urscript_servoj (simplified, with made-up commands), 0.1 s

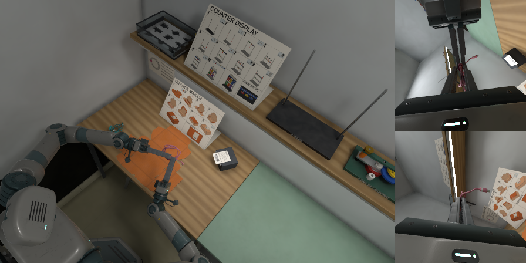R joints 47 35 -85 116 -75 -64 19, 635 -48 1143, 81 32 49, 46 18 -87, 5. L joints 52 41 -63 113 91 -11 34, 630 -20 1151, 38 -92 0, 45 18 -88, 21. Torso joints 790. Base. Camera 148 -442 2308, 49 29 -82, 63 -77 11
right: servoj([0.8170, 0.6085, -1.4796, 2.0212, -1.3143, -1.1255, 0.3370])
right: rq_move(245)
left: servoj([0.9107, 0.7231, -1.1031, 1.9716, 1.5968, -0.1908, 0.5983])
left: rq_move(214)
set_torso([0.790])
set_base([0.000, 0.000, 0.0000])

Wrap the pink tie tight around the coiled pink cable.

right: servoj([0.8181, 0.6072, -1.4786, 2.0201, -1.3127, -1.1257, 0.3360])
right: rq_move(255)
left: servoj([0.9093, 0.7229, -1.1067, 1.9721, 1.5948, -0.1868, 0.5985])
left: rq_move(222)
set_torso([0.789])
